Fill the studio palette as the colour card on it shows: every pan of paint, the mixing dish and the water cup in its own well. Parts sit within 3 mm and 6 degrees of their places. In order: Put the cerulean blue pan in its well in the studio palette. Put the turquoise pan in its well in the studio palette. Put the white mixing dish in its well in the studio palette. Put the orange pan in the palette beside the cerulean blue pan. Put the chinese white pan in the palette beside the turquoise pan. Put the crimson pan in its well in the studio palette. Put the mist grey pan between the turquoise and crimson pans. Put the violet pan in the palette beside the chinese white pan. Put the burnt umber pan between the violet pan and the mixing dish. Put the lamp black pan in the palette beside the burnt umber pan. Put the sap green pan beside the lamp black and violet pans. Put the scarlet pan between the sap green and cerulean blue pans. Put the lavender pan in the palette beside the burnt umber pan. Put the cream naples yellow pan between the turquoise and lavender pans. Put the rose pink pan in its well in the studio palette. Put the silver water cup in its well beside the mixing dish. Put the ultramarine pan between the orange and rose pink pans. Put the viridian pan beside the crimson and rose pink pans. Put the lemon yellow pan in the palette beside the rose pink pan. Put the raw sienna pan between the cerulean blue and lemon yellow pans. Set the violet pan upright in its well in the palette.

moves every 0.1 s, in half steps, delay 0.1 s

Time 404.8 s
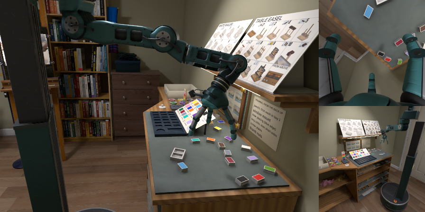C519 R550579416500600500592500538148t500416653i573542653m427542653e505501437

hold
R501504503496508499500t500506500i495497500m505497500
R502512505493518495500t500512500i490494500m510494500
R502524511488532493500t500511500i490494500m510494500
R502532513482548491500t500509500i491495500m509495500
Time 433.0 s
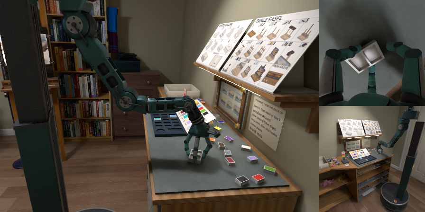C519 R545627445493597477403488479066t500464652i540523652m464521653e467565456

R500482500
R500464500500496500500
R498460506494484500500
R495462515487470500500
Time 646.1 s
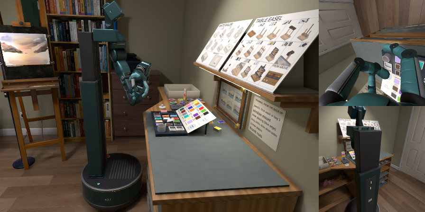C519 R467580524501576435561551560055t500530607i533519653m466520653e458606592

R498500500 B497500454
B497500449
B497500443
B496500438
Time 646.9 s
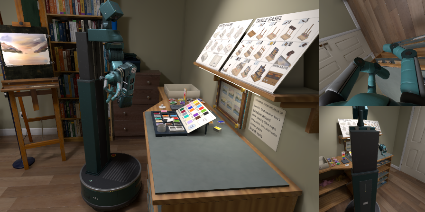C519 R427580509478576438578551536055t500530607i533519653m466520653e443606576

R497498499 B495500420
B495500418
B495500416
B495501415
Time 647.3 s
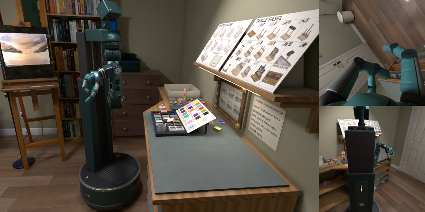C519 R397580506464576446584551515055t500530607i533519653m466520653e429606568

B495501414
B495501415
B495501416
B494500418
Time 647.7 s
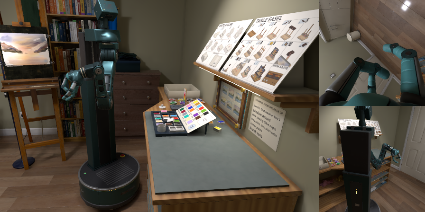C519 R366580512451576457586551493055t500530607i533519653m466520653e412606563

B495500419
B495500422
B495500425
B495500428
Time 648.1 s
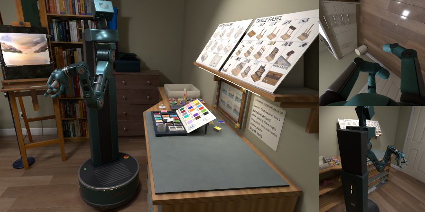C519 R339580525442576470581551473055t500530607i533519653m466520653e396606563

R502500501 B496500432
B497500437
B497500443
B497500448
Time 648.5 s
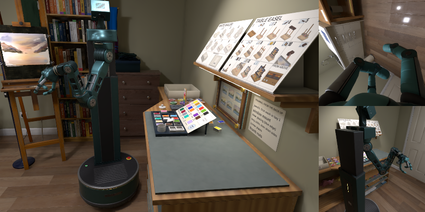C519 R320580540437576482574551457055t500530607i533519653m466520653e383606566

B497500453
B497500459
B497500465
R502500498 B498500472
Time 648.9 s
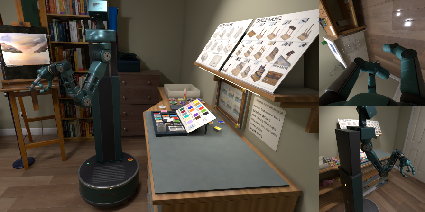C519 R308580552435576491568551447055t500530607i533519653m466520653e374606570

B499500479
B499500486
R500500498500498500500 B499500492
B502500498
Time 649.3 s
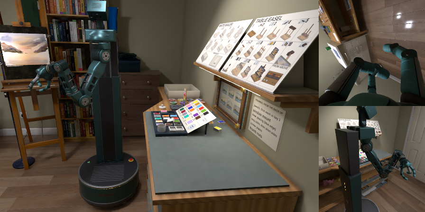C519 R304580557435576495565551444055t500530607i533519653m466520653e370606572

B509500500
B518500501
B527500501
B536500501
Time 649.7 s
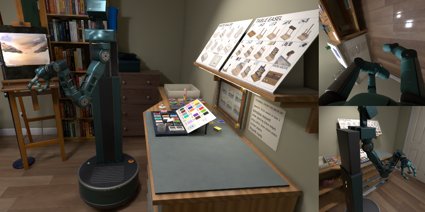C519 R304580553435576494565551444055t500530607i533519653m466520653e370606569

B544500501
B551500500
B557500500
B562500500
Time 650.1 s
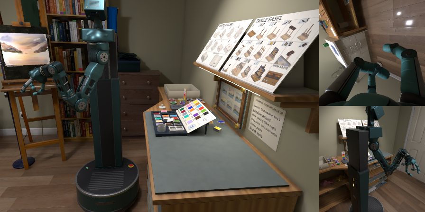C519 R307580533435576494565551444055t500530607i533519653m466520653e372606551

B565500500
B568500499
B570500499
B569500499
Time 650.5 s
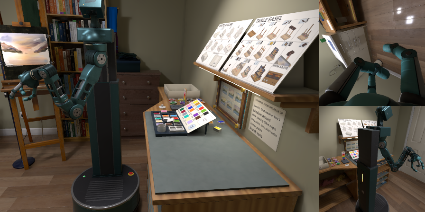C519 R311580504435576494565551444055t500530607i533519653m466520653e376606523

B567500499
B565500499
B561500499
B555500500
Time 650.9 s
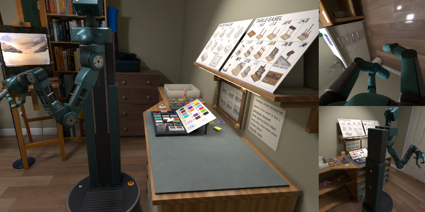C519 R314580475435576495565551444055t500530607i533519653m466520653e379606493

B549500500
B542500500
B534500499
B526500499
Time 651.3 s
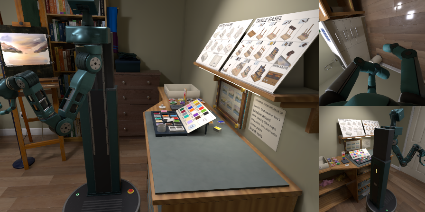C519 R317580455435576495565551444055t500530607i533519653m466520653e382606472

B516500500
B507500500
B501500503
B500500508
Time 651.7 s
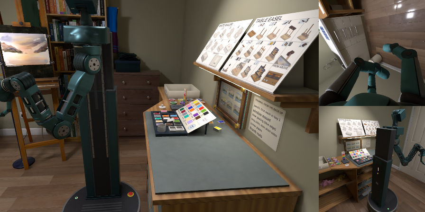C519 R317580449435576495565551444055t500530607i533519653m466520653e383606464

B500500516
B501500523
R502500496 B502500530
R502500498 B503500536
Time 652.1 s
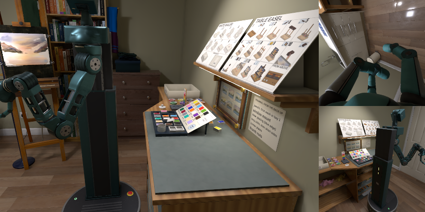C519 R321580444435576491568551447055t500530607i533519653m466520653e386606463

B503500543
B503500548
B503500554
B503500559
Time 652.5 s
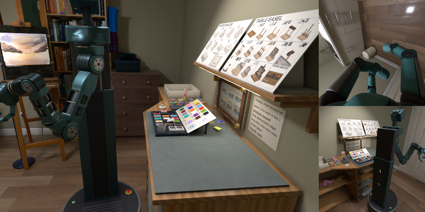C519 R332580432437576482574551457055t500530607i533519653m466520653e393606459

R502500499 B504500564
B504500568
B505500572
B505500575
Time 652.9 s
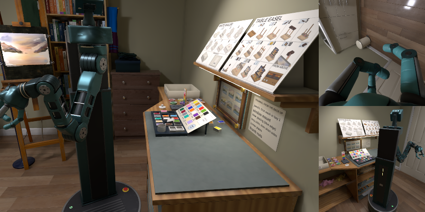C519 R352580417442576470581551472055t500530607i533519653m466520653e406606456

B505500578
B505501581
B505501583
B505501584
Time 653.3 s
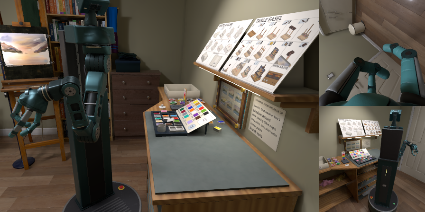C519 R378580404451576458585551492055t500530607i533519653m466520653e421606455

B505501585
B505501585
B505501585
B505501584
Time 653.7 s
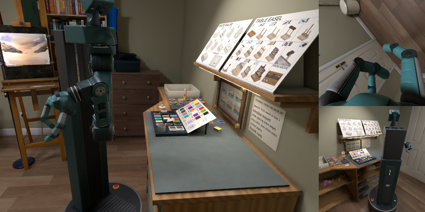C519 R409580398463576446585551514055t500530607i533519653m466520653e438606458

B505501582
B505501579
B504501576
B504501573
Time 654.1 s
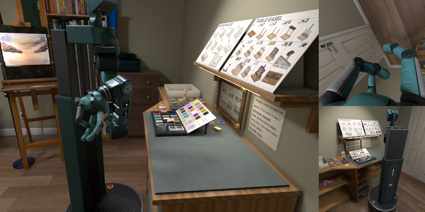C519 R440580400477576439579551534055t500530607i533519653m466520653e453606465

B504501570
B504501566
B504501561
B503501556
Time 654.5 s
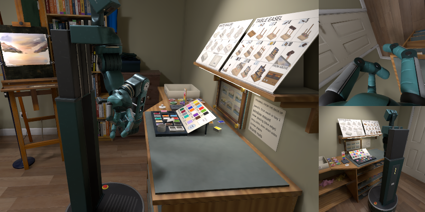C519 R464580407490576436570551550055t500530607i533519653m466520653e464606473

B503501550
B502501545
R498500500 B502501539
B502501533
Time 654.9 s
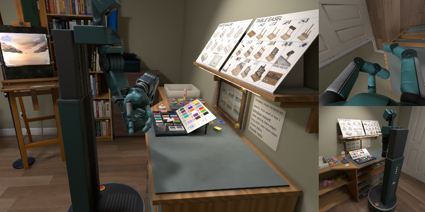C519 R481580415500576435562551560055t500530607i533519653m466520653e471606481

B502501526
R500500498 B501501519
B500501512
R498498498 B500501506
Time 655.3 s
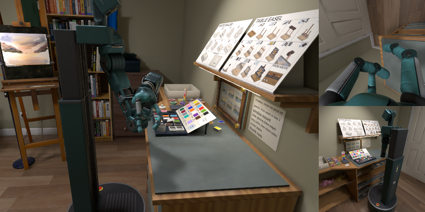C519 R488580420505576435557551564055t500530607i533519653m466520653e474606486

hold
R498500500
hold
hold
